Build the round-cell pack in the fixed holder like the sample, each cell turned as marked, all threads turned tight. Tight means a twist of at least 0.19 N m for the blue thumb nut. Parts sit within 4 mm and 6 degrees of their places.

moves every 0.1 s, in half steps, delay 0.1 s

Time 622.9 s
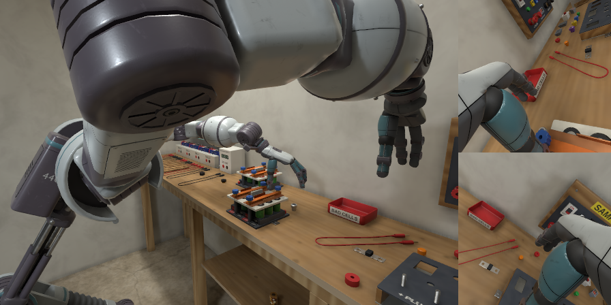C512 R594539386500600501578500562119t521486652i530630654m506630655e485490299 L555586489517599496405517526111t522509653i534376655m509377655e434536573

L500500500500500500500
L508500497
L516502495
L528504504e516496488
L542502516501502502500
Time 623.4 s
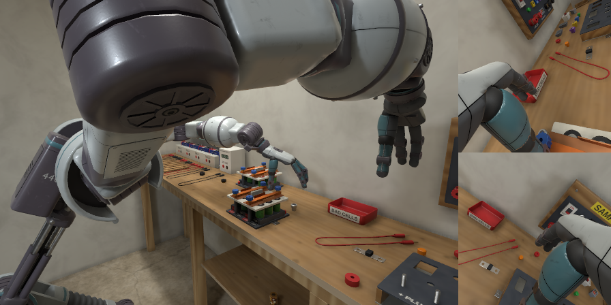C512 R594539386500600501578500562119t521486652i530630654m506630655e485490299 L557586489517598496405518526112t521509653i534375655m509376655e436536572

L545500511
L545500497t499494502
L534502475499500498500t501492502
L518502460t504491503
L495500456t506493502e517492485
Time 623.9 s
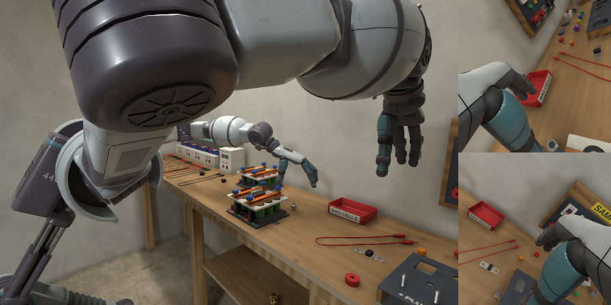C512 R594539387500600501578500562119t521486652i530630654m506630655e485490299 L567587489516599496405517527113t516509652i534375655m509376655e443537566

L476498461t510496502
L462500478t511502500
L458502501t506505498
L469500525t502507498
L483500537t498506498
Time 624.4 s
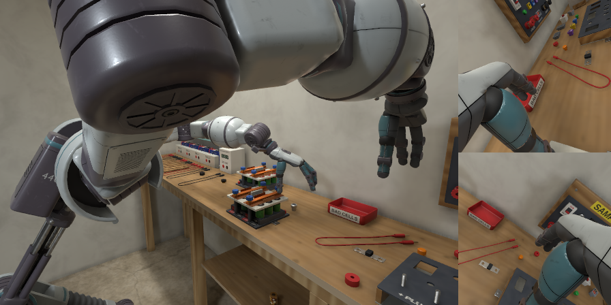C512 R594539386500600501578499562119t521486652i530630654m506630655e485490298 L561586483517598496405517527106t527502654i534375655m509376655e440536569

L502502540t495507499
L523502535t490504499e498498501
L538500522t489499500e515498489
L546500501t489493502e526496478
L535502477t494489503
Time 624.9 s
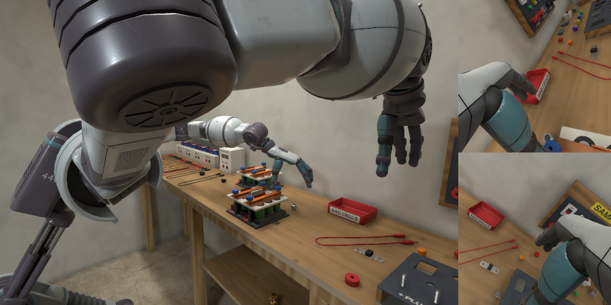C512 R594539386500600501578499562119t521486652i530630654m506630655e485490299 L563586491516599496405517526119t523518650i534375655m509376655e439536570

L520500460t499489503
L496502458t504491503
L478498464t508495502
L465500479t513500502
L457500499t512507500
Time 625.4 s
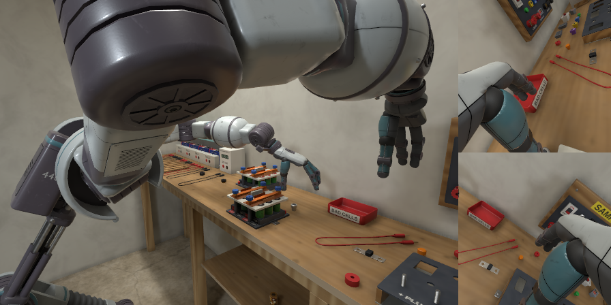C512 R594539386500600501578500562119t521486652i530630654m506630655e485489298 L566587484516599496405517527102t513499654i534376655m509376655e444536566

L464500522t508513498e472494523
L478502538t503517496
L502500543t497514496
L524500539t492510497
L538502522t491503499
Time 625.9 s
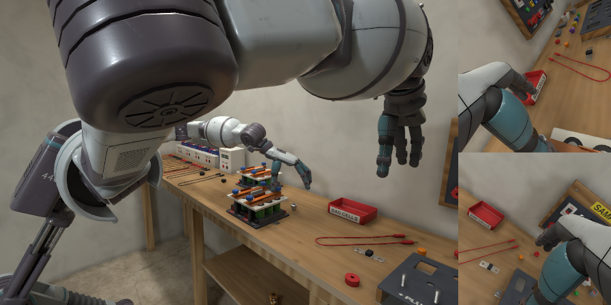C512 R594539386500600501578499562119t521486652i530630654m506630655e485490299 L560587489517598496405517526117t531514652i534376655m509376655e438536571

L543502498t489496501
L534500475t493492502e531494475
L520500460t498488503
L500498456t505487504
L479500461t509491504
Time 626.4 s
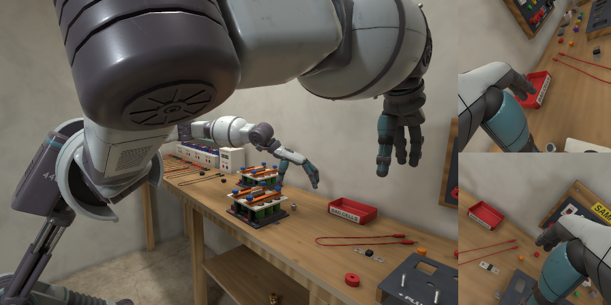C512 R594539387500600501578500562119t521486652i530630654m506630655e485490299 L568587487516599496405517527114t510510651i534376655m509376655e444536566

L463500477t514496503
L455502493t517504502
L463504517t515514499e471498524
L477504537t509520497
L500502544t501518496
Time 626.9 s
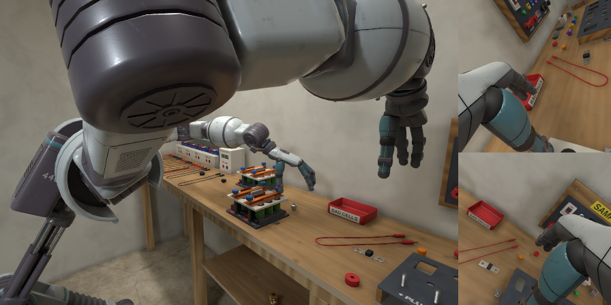C512 R594539386500600501578499562119t521486652i530630654m506630655e485490298 L560587483517599496405517527099t527496656i534376655m509376655e440535569

L522502541t496513496
L538502522t490506498
L544502500t489498500
L547500473t492491503e539498469
L543500454t496486504e544494462
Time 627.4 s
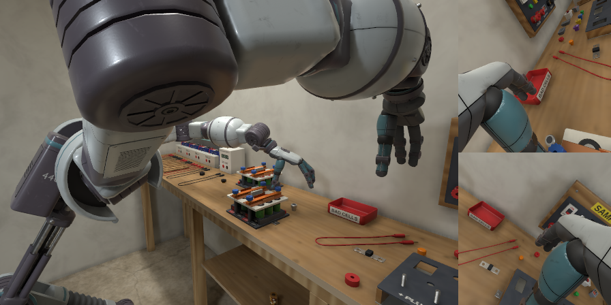C512 R594539387500600501578500562119t521486652i530630654m506630655e485490299 L565587491516599496405517526119t523523648i534376655m509376655e440536569

L511500440t504485505e532492472
L470500442t508488504
L440500472t504495502
L432498508t502500500
L448500541t500503500e453496537
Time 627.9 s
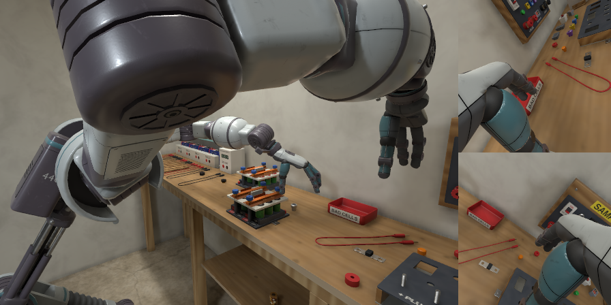C512 R594539386500600501578500562119t521486652i530630654m506630655e485490298 L564587479516599496405517527109t521505654i534376655m509376655e444535565

L471502558
L489500543
L496502515
hold
hold
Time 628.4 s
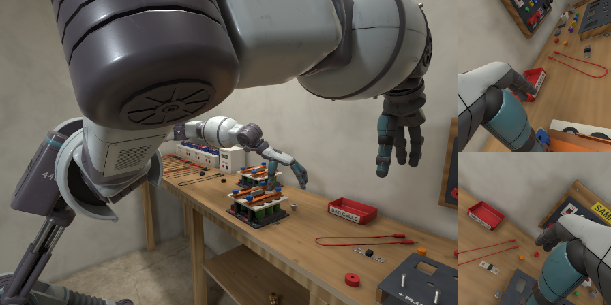C512 R594539387500600501578500562119t521486652i530630654m506630655e485490298 L555587489517598495405517526112t521508653i534376655m509376655e435536573

L496500505500484500500i500501500m500501500
L491500511500464500500t500496500i500504500m500504500
L488500514500444500500t500493500i500507500m500508500e515492489
L489500513500432500500t500490500i500509500m500510500e529490479
L490502510503424500500t500490500i500510500m500511500e546486464
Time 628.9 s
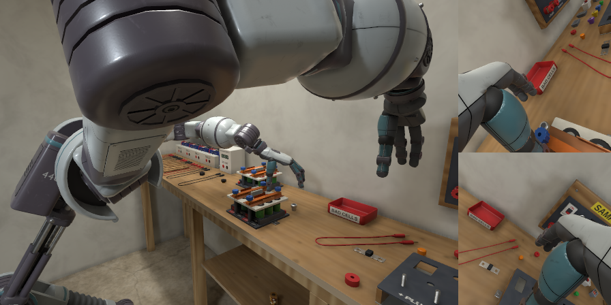C512 R594539387500600501578500562119t521486652i530630654m506630655e485490299 L554587491517599500402517496100t521503654i534382655m509382655e437535571

L490502507503422500500t500490500i500510500m500511500e556486454
L489500505503422500500t500490500i500510500m500511500e563486444
L488502504503424500500t500490500i500510500m500511500e565496440
L490502500503424500500t501491500i500510500m500511500e568498433
L489506495502422503500t500491500i500511500m500511500e569484425
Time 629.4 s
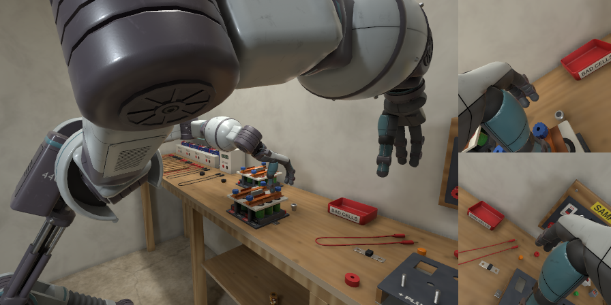C512 R594539386500600501578500562119t521486652i530630654m506630655e485490299 L550588494514599510428517433068t521487654i534397655m509399655e452534557

L491504494502422503500t501491500i500511500m500511500e567438412
Re500498500 L491502494501422504500t500491500i500511500m500511500e556410407
L494502495497422502500t501491500i500506500m500506500e548426413
L495504494491424504500t500490500i500506500m500504500e539480434
L498504491482438503500t501496499i499505499m500504499e527516463
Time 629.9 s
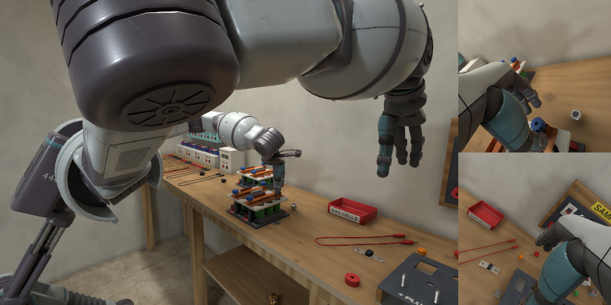C512 R594539386500600501578500562119t521486652i530630654m506630655e485490299 L548589493504599513482514402042t521476654i534412655m509414655e464520540

L500506490476456501500t500501500i500503500m500502500
L501502494483476500500t500499500i500504500m500504500
Lt500495500i500506500m500506500
Lt500491500i500510500m500510500
Lt500489500i500506500m500505500
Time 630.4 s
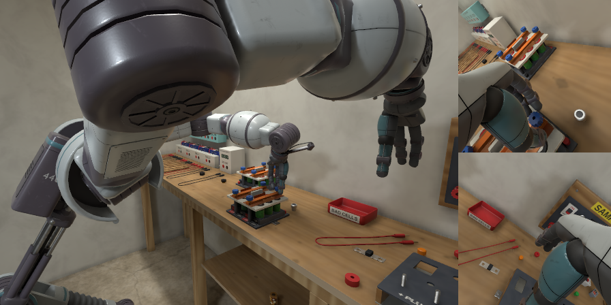C512 R594539387500600501578500562119t521486652i530630654m506630655e485490299 L548589491501600499517499401030t521470653i534419655m509419655e467525536

Lt500489500m500505500
Lt500496498i499504498m500503498
Lt501490496i499508497m500507497
Lt502482493i498512496m499510495
Lt502481493
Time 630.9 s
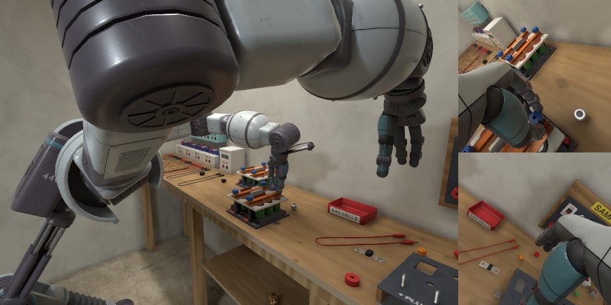C512 R594539386500600501578500562119t521486652i530630654m506630655e485490299 L548589491500600500517500401016t521461653i534424654m509425654e467525536

Lt502480494i498513497m499511496
Li498513496
L500500500500502500500
L500500500500516500500
L502500499500536500500e481474521
L500500500499558498500e469460535
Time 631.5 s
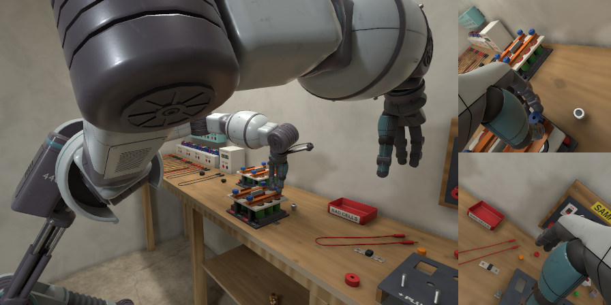C512 R594539386500600501578500562119t521486652i530630654m506630655e485490299 L548589491500600500504500400015t521461652i534425655m508427654e466522538

L499500498499574498500
L500500500498580501500e454480556
L500500500498582501500
L499500498499582498500e442496567
L500500500499582498500
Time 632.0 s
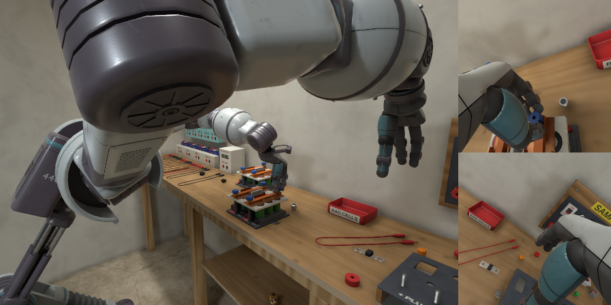C512 R594539386500600501578499562119t521486652i530630654m506630655e485490299 L547589491500600500443500418015t522461653i534425655m508427654e456517549

L500500500497582500500e440508564
L499500498497580500500
L499500498497580500500e444522556
L499500498498582501500t499480493m500508496
Re498496501 L499500498498580501500e460524537
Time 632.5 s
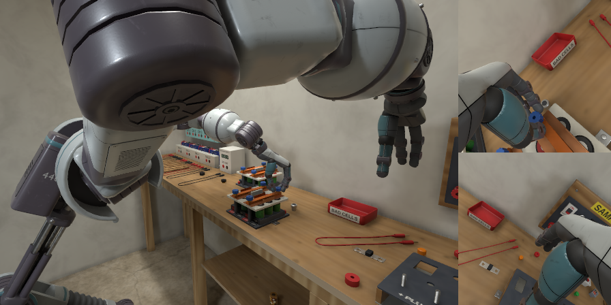C512 R594539387500600501578499562119t521486652i530630654m506630655e485490299 L547589491500600501402500480014t525461653i534424655m508428654e442519565

L500500497496576501500
L500500497496572501500t496481494
L500500497498570501500e491536514
L500500497498570501500
L499498496498570501500t495481493m501505498e510568500
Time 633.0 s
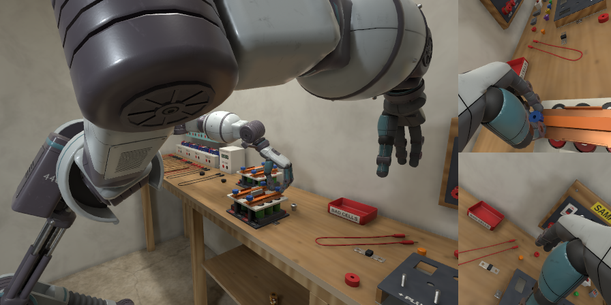C512 R594540387500600501578500562119t521486652i530630654m506630655e485491299 L548590492500600501414499551013t525460652i534423655m508430653e435530572

L499498496498570501500e522598489
L498500497498576501500
L496500495498578504500t494480493i497515495m500503498
L495500494500568503500
L495500494500550503500
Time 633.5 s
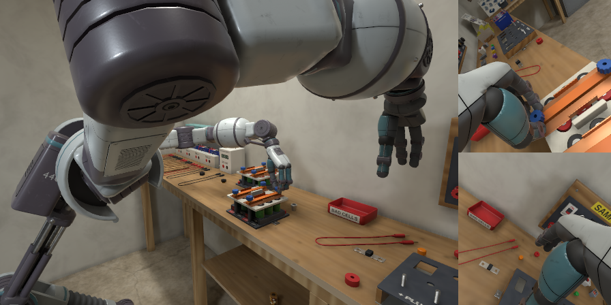C512 R595539386500600501578500562119t521486652i530630654m506630655e485489299 L549590492501600500462500593012t521460652i533421655m508433652e443548566

L492498496500528503500t498482494i498518494m500499500
L492498496
L491498494502504503500
hold
L492498496501506502500
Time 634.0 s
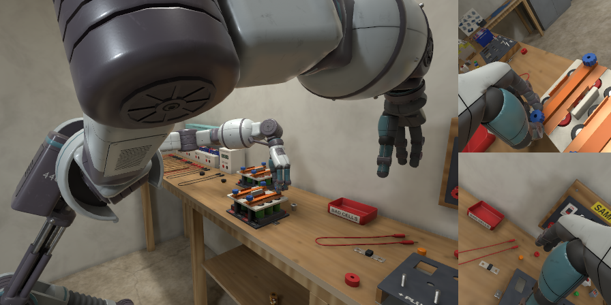C512 R594539387500600501578500562119t521486652i530630654m506630655e485489299 L549590492501600500473500596012t522460652i534421655m508433652e446550564

L492498496501518502500
L492498496501530502500
L492498496501536502500t496481494i497520494m501501500e525500477
L492498496501534502500e525496477
L492498496502522503500
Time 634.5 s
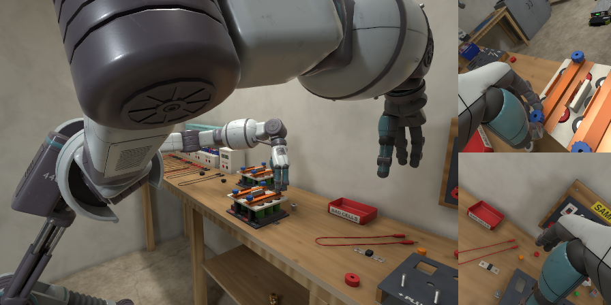C512 R594539386500600501578500562119t521486652i530630654m506630655e485489299 L549590492501600500496501600010t518458652i534423656m508433652e450550560

L490498497502510503500t502481494
Lt503480494i497520494m501500501
hold
Lt502485495i497515495
Lt501495498i498504498m500500499
Lt500500499i499499500
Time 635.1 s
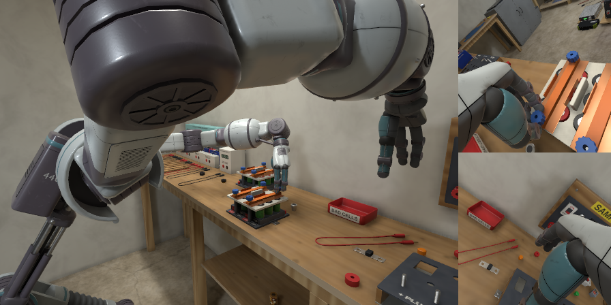C512 R594539386500600501578500562119t521486652i530630654m506630655e485489299 L549590491501600500499500600009t517459652i535424656m509434653e452550558

Lt500500499i500499500m500499500
Lt499500500i500499500m500498500
Lt500501500m500497500
Lt500502500i500497499m500495500
Lt502507501i499493499m500487501
Lt503509501i499490499m501479502
Lt503507501i499495499m501478502
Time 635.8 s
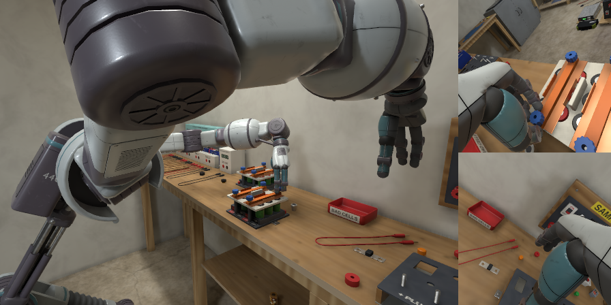C512 R594539386500600501578500562119t521486652i530630654m506630655e485489299 L548590491501600500500500600028t518467653i534415655m508422653e451550559

L497500502t502503501i500499500m501489502
Lt502500500m500500501
L501502502500496500500t501499500i500501500
L500500500500480500500t501499500i500501500m500504500
L500498500501458502500
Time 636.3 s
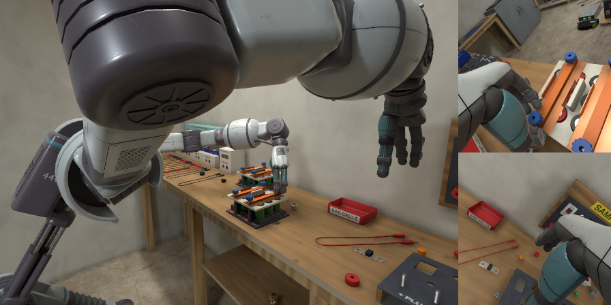C512 R594539386500600501578500562119t521486652i530630654m506630655e485489299 L548590491500600501494499600035t521469653i534414654m509414654e450550560

L498498501501436502500e455482543
L498500501500420500500
L497500500499416498500
L498500497499422498500e453454537
L499500498499426498500
